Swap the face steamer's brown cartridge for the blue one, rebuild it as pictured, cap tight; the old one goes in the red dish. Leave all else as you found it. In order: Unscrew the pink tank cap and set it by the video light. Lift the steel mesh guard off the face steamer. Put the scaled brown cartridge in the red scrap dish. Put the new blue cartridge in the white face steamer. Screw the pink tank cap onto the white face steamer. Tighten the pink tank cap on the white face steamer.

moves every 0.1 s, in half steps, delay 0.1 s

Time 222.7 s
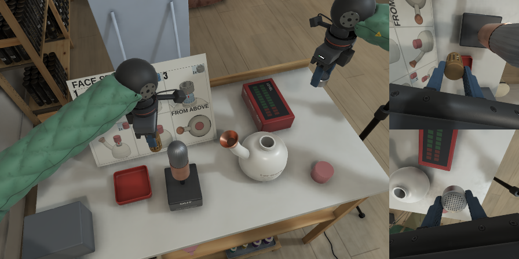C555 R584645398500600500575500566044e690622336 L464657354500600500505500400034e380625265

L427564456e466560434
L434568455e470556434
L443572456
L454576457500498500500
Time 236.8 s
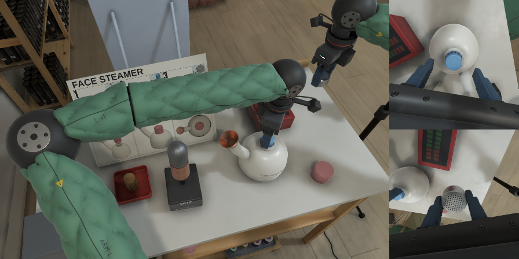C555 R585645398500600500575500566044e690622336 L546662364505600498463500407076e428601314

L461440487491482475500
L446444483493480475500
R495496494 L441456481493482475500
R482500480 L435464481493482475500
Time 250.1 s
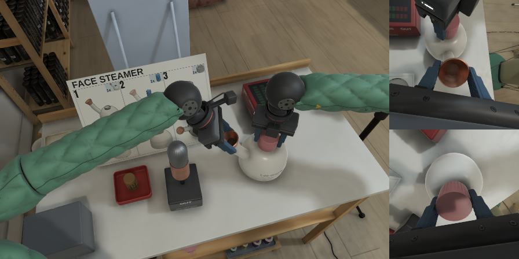C555 R548675364500600500592500460056e672618343 L520661355558582501502500400051e387628282

R505502498500612500500
R505502498500614500500e491466489
R505502498500612500500
R505502498500614500500e488464488
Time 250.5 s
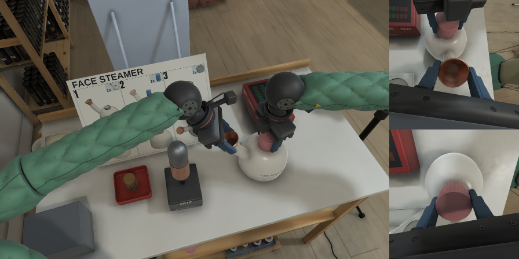C555 R547675364500600500534500406056e671610340 L520661355558582501502500400051e387628282

R505502498500612500500
R505502498500614500500e484462485
R505502498500612500500
R505502496500612500500e479458483
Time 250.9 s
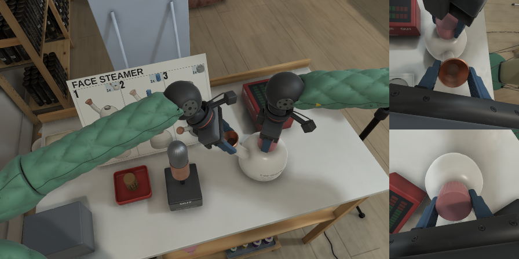C555 R547675364500600500454500411056e670600336 L520661355558582501502500400051e387628282

R505502496500614500500
R505502496500612500500
R505502496500612500500e471456480
R505502496500612500500
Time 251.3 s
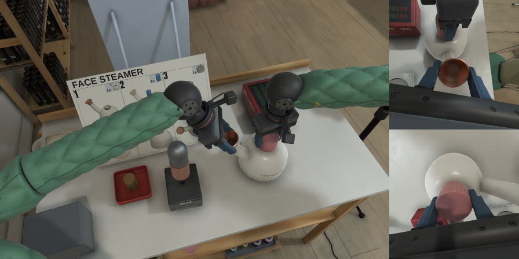C555 R548675364500600500404500473056e667590331 L520661355557582501502500400051e387628282

R505502496500612500500e465452476
R505502496500610500500
R505502496500612500500
R503502497500612500500e454448470
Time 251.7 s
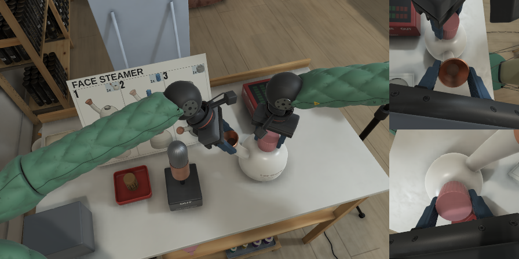C555 R548675364500600500414500552056e661579324 L520661355557582501502500400051e387628282

R503502497500612500500
R503502497500612500500
R503502497500600500500
R503502497500578500500
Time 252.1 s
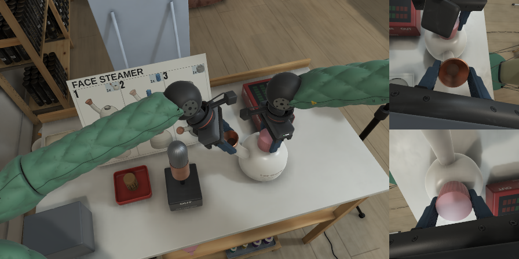C555 R548675364500600500480500598056e652566315 L520661355557582501502500400051e387628282

R503502497500552500514
hold
R503502497500506500500
hold
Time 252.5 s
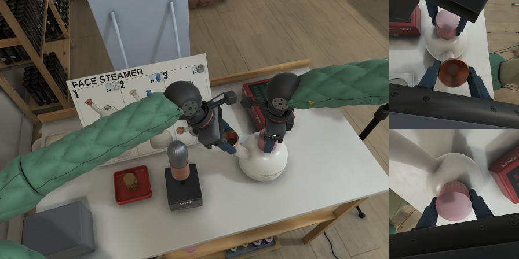C555 R548676364500600500519500598070e647561310 L520661355558582501502500400051e387628282

hold
hold
R502496499
R502496499500494500500
R502498499500470500500
